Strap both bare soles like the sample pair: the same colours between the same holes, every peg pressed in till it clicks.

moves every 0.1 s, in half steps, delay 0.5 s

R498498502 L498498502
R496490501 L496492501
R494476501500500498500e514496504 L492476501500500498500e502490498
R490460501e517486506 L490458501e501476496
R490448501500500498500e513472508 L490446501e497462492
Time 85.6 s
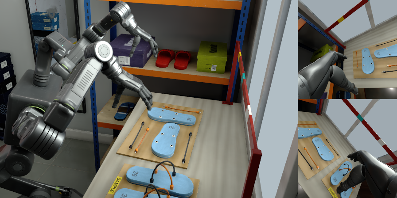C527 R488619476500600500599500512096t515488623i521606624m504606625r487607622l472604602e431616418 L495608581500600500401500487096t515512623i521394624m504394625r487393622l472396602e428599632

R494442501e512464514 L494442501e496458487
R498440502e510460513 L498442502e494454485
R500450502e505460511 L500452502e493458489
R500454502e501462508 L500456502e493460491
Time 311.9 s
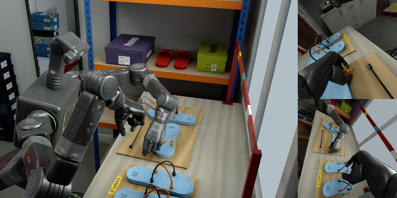C527 R488626446500600501572499570011t515529624i515565625m506544574r490540566l479539560e439638393 L502683496479598506526500597010t515471624i515435625m506456574r490460566l478461560e490635586

Lt500499500i500501500
Lt501496498i501504498r500500499l501500499
Lt501491497i501508497m500500497r500500497l501500497
Lt501488496i501510497
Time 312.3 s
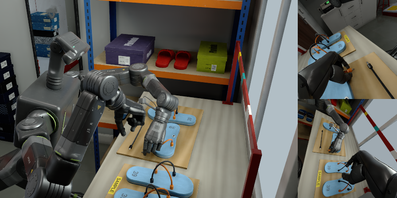C527 R488626446500600501572499570011t515529624i515565625m506544574r490540566l479539560e439638393 L503683496479598506526500597004t515466625i515439625m506457574r490460566l478461560e490635586

Li502511497m500500497r500500497l501500497
Lm500500497r500500497l501499497
Lm500500497
Lm500500497r500500497l500500498
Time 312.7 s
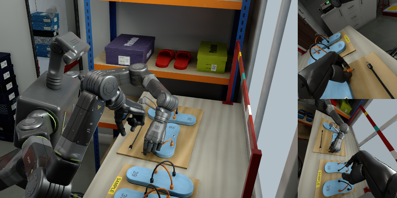C527 R488626446500600501572499570011t515529624i515565625m506544574r490540566l479539560e439638393 L503683496479598506526500597002t515465625i516440625m506457574r490460566l479461560e490635586

Lm500500497l500500498
L500494502m500500497r500499497l500500498
L500490502
L498480502498504498500m500500497r500499498l500499498
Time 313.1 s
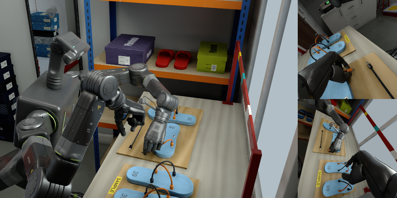C527 R488626446500600501572499570011t515529624i515565625m506544574r490540566l479539560e439638393 L503683496479598506526500597000t515464624i516441625m506456570r490460562l479461556e490635586

L497474506499508496500
L499468510497516492500
L500468514494522485500m500499499r499499499l500499499
L500466516492528481500
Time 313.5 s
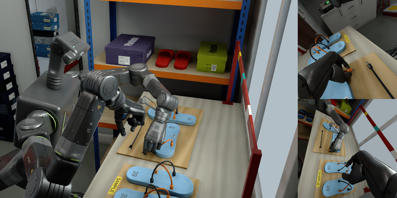C527 R488626446500600501572499570011t515529624i515565625m506544574r490540566l479539560e439638393 L503683496479598506526500597000t515464624i516441625m507456566r490460559l479460553e490635586

L500468518490530481500e497486508
L500470518488532482500e497488508
L501472520488532482500
L501472522486532482500
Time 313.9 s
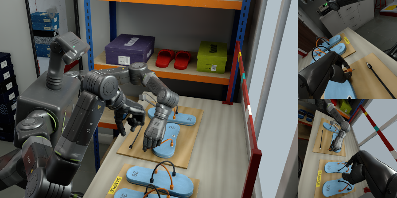C527 R488626446500600501572499570011t515529624i515565625m506544574r490540566l479539560e439638393 L503679496483598506531500595000t515464624i516441625m507456564r490459557l479459551e490634586

L503474525486530482500
L503476527484530484500
L504478529484532484500
L504482531482532486500
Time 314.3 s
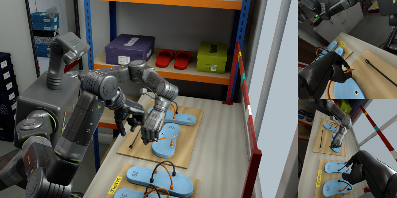C527 R488626446500600501572499570011t515529624i515565625m506544574r490540566l479539560e439638393 L504673499497600501550501586001t515464624i516441625m507455563r490458556l478459551e489631588

L506486533482532486500
L508492533481530488500e497518524
L510496535481530490500e495518526
L510498535479532491500e495522524
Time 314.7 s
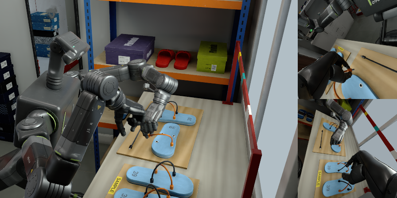C527 R488626446500600501572499570011t515529624i515565625m506544574r490540566l479539560e439638393 L505667504509599490569501573001t515464624i516441625m507455563r490458556l478459551e488632593

L512500536479532491500
L514500534477532491500
L518500533477530493500
L520502533476530495500
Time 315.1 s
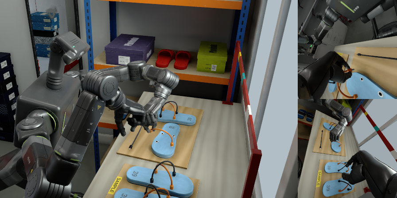C527 R488626446500600501572499570011t515529624i515565625m506544574r490540566l479539560e439638393 L507665509515595474583502555001t515464624i516441625m507455563r490458556l478459551e488635598

L520504531476532497500
L521506529476532497500
L523508527476530497500
L521512525476530499500
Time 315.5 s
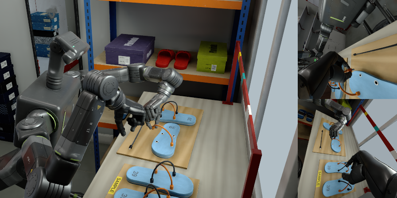C527 R488626446500600501572499570011t515529624i515565625m506544574r490540566l479539560e439638393 L510665515513589457594503535001t515464624i516441625m507455563r490458556l478459551e487640603

L521516525476530501500e507514473
L519518523478530501500
L518522518479528503500
L512526514483524504500e509508463
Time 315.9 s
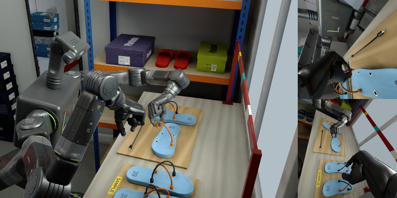C527 R488626446500600501572499570011t515529624i515565625m506544574r490540566l479539560e439638393 L514665521504580440599504512001t515464624i516441625m507455563r490458556l478459551e487646603

L509524509488516502500e507488477
L505518509494508501500e503480488
L501512506e501490494
L498508502
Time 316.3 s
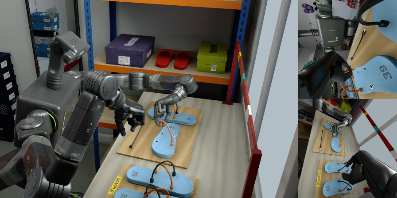C527 R488626446500600501572499570011t515529624i515565625m506544574r490540566l479539560e439638393 L518668525489568428599505490001t515464624i516441625m507455563r490458556l478459551e488650598

hold
hold
hold
hold
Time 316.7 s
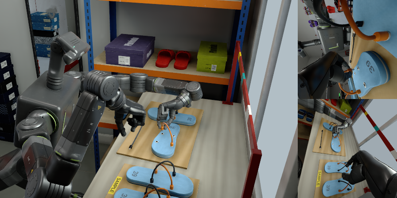C527 R488626446500600501572500570011t515529624i515565625m506544574r490540566l479539560e439638393 L521673527478560423597506477001t515464624i516441625m507455563r490458556l478459551e489649593

L499502506496500501500
L501506508492500503500e500504498
L501508506492500503500
L500504502
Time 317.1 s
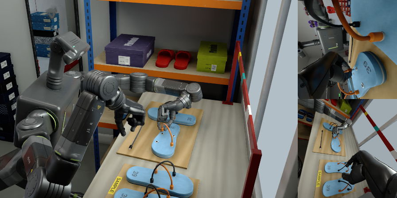C527 R488626446500600501572499570011t515529624i515565625m506544574r490540566l479539560e439638393 L521674527478561424597506477001t515464624i516441625m507455563r490458556l478459551e489649593

L496506501
L496506501
L498504502
hold
hold
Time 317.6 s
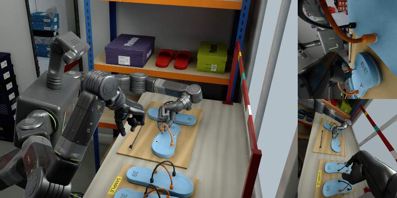C527 R488626446500600501572499570011t515529624i515565625m506544574r490540566l479539560e439638393 L521676528477557421597506477001t515464624i516441625m507455563r490458556l478459551e489650593

L498496502
L498492502
L498490500502500502500e501488494
L496492499501500504500e503486490
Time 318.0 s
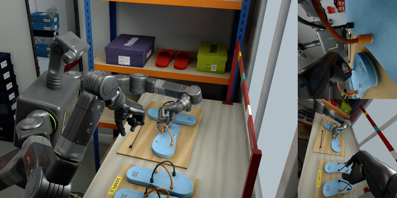C527 R488626446500600501572499570011t515529624i515565625m506544574r490540566l479539560e439638393 L521677528477557421597506477001t514464624i516441625m507455563r490458556l478459551e489650593

L496496499501500504500e501492490
L496502499
L496506501
L498506502
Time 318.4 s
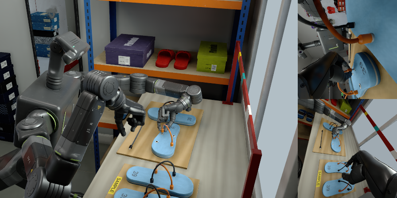C527 R488626446500600501572500570011t515529624i515565625m506544574r490540566l479539560e439638393 L521676528477557421597507477001t515464624i516441625m507455563r490458556l478459551e489650593

L498504504
L498504502t503489496r500499500
hold
hold
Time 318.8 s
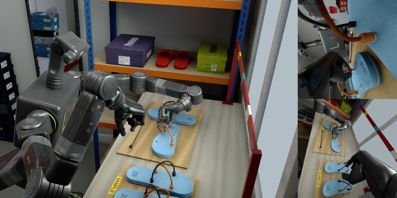C527 R488626446500600501572499570011t515529624i515565625m506544574r490540566l479539560e439638393 L521676527476557422597509477001t515464624i516441625m507455563r490458556l478459551e490649592

L498498502
L498492502
L496492499504500502500e503484492
L496494498505500505500e504478486
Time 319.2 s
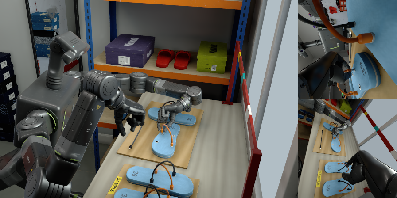C527 R488626446500600501572499570011t515529624i515565625m506544574r490540566l479539560e439638393 L521677527476557421597509477000t513463624i516441625m507455563r490457556l478459551e489649592

Le502484488
L498500502
L498504504
L498508502
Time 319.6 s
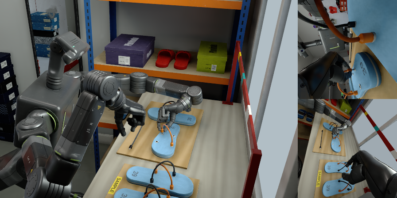C527 R488626446500600501572500570011t515529624i515565625m506544574r490540566l479539560e439638393 L521676527475557422597510477000t515463624i516441625m507455563r490457556l478459551e490649592

L498504502
hold
hold
L498496502t504490497
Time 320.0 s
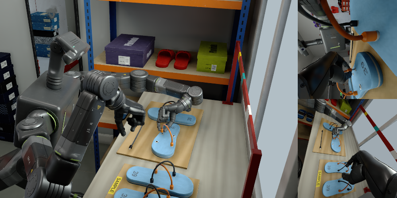C527 R488626446500600501572499570011t515529624i515565625m506544574r490540566l479539560e439638393 L520676527474558423597512477001t515463624i516441625m507455563r490457556l478459551e490646591

L498492502
L499492504498500500500e501486494
L501494508e501478494
L501496508498500500500e501484494
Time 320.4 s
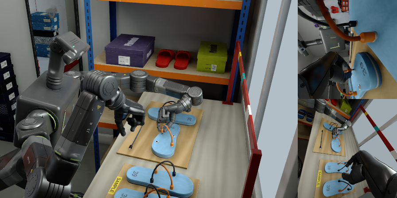C527 R488626446500600501572499570011t515529624i515565625m506544574r490540566l479539560e439638393 L520677527474558423597512477000t514463624i516441625m507455563r490457556l478459551e490646591

L499502504
L500504502t500490497
L498506502
hold
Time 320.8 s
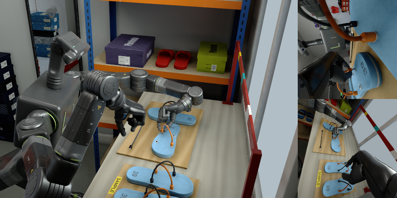C527 R488626446500600501572500570011t515529624i515565625m506544574r490540566l479539560e439638393 L521676527474558423597512477001t516464624i516441625m507455563r490457556l478459551e490645591

hold
hold
hold
L498502502t503483494i502516493l500500501
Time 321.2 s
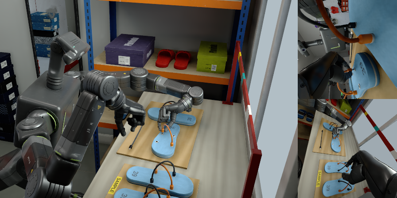C527 R488626446500600501572499570011t515529624i515565625m506544574r490540566l479539560e439638393 L521676528474557422597512477001t515464624i516441625m507455563r490457556l478459551e490643590

L498504502498500502500t504479492i504521491
L498504504500500502500t504478492i504521491e501500492
L498504504502498502500t504480492e503494492
L498504502502498502500t507483493i493521490l501500500e503496492
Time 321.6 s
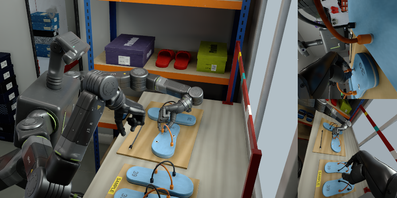C527 R488626446500600501572499570011t515529624i515565625m506544574r490540566l479539560e439638393 L521677528474557422597512477001t515464624i516441625m507455563r490457556l478459551e490644591

L496504499499498504500t506488495i492513494r500500499
Lt507494499i493508497m500500499l500499499
Lt510493498i498507497
Lt511488496i501510496
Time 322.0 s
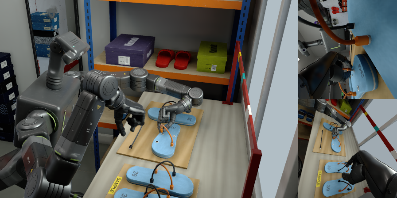C527 R488626446500600501572499570011t515529624i515565625m506544574r490540566l479539560e439638393 L521677528473557422596513477000t511458622i527444625m507455563r490457556l478459551e490644590

Lt507491498i501507498
Lt503493498i500507498
Lt502505502i498495502m499501512r500503510l501503509
Lt502501502i499499502
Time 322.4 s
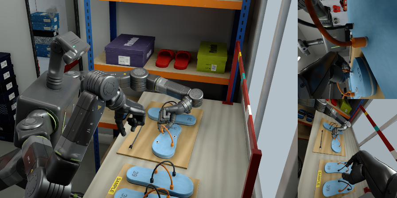C527 R488626446500600501572500570011t515529624i515565625m506544574r490540566l479539560e439638393 L521678528473557422596515478000t506462623i517443625m507455562r490457556l478458551e490643590

Lr500501508l501502507
Lt500497501i500504500m500500503
Lt501497499i501505499
Lt501494497i501508497m500500499
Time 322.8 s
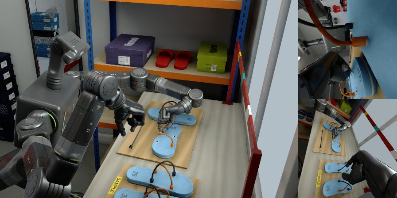C527 R488626446500600501572499570011t515529624i515565625m506544574r490540566l479539560e439638393 L521678528473557422596515478000t513457622i517447624m507455562r490457556l478458551e490643590

Lt501499498i501502498m500500499
Lt500507500i499493500m501500500
Lt500512501i499488501m500500501
Lt500511501
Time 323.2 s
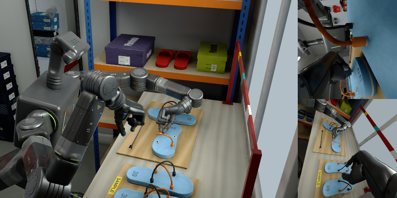C527 R488626446500600501572499570011t515529624i515565625m506544574r490540566l479539560e439638393 L521678528473557422596515478000t515459625i516446626m506457574r490460566l479461559e490643590

Li499494500
hold
hold
hold
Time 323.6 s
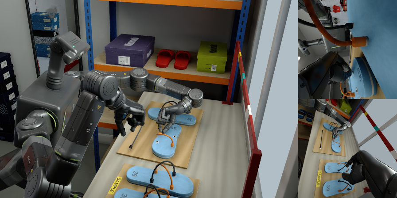C527 R488626446500600501572499570011t515529624i515565625m506544574r490540566l479539560e439638393 L521678528473557422596515478000t515462624i516444625m506457574r490460566l479461559e490643590

L500496502498502498500
L500492502499502494500
L498490504503498492500e499498510
L495488505509494493500e497496520
L493482507515492492500e495490526
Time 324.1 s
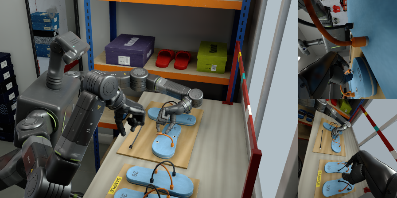C527 R488626446500600501572499570011t515529624i515565625m506544574r490540566l479539560e439638393 L521678528473557422596515478010t515471624i515436625m506456574r490460566l479461559e490643590

L493476509521488491500e494482530
L493470511525484491500e492478531
L490466513529482492500e490478529
L488464515529482494500e491476525
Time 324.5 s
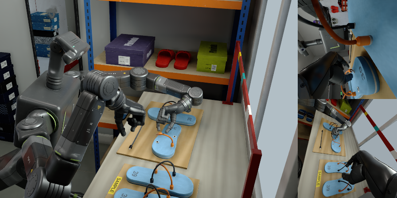C527 R488626446500600501572499570011t515529624i515565625m506544574r490540566l479539560e439638393 L521677528476559423597512478010t515471625i515436625m506456574r490460566l479461559e490643591

L486460516531482494500e489474523
L481458520531482496500
L479454524531480496500
L479456526531480498500
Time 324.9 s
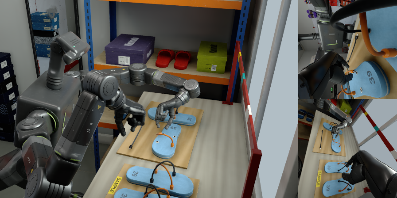C527 R488626446500600501572499570011t515529624i515565625m506544574r490540566l479539560e439638393 L520673530486572431599509489010t515471625i515436625m506456574r490460566l479461559e488639598

L478456527530480500500
L479454526530482500500
L479454526528482502500e485454504
L479460524526482501500
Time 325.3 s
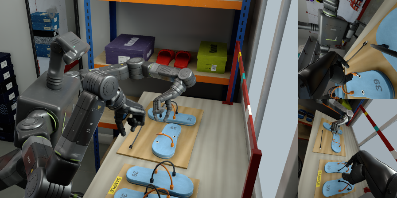C527 R488626446500600501572499570011t515529624i515565625m506544574r490540566l479539560e439638393 L518666534497585448600506504010t515471625i515436625m506456574r490460566l479461559e486634603

L483466520522484501500
L488474515516488500500
L491482511510492501500
L495492507504496501500
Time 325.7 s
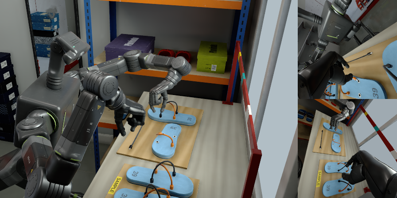C527 R488626446500600501572499570011t515529624i515565625m506544574r490540566l479539560e439638393 L514657540504595468598502519010t515471625i515436625m506456574r490460566l479461559e483625607

L498496504
hold
hold
R501500510500504500500 L496496503500496500500
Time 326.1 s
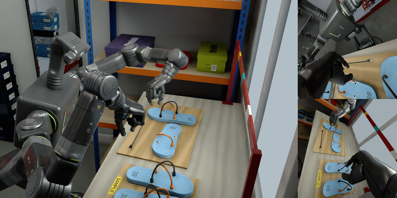C527 R488626446500600501572499570011t515529624i515565625m506544574r490540566l479539560e439638393 L511651544506598482596499529010t515471625i515436625m506456574r490460566l479461559e480618608

R505506523502510502500 L495494509500490500500
R511512538502518502500 L492490515500480500500
R518516551504526502500 L491488521502472500500e480490532
R520520563506532503500 L491484525502466500500e477488535
R523522570507536505500 L489482527502464502500e473492541
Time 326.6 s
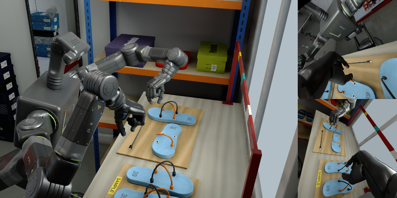C527 R488626446500600501572499569011t515529624i515565625m506544574r490540566l479539560e439638393 L511651544506598483595499530010t515471625i515436625m506456574r490460566l479461559e479617608

R525526572507538505500 L489484527502462502500e470494543
R525524572506538503500 L489484527502460502500e469490540
R523524571506538501500 L489482527502460502500
R523524571508538501500 L489482527502462502500
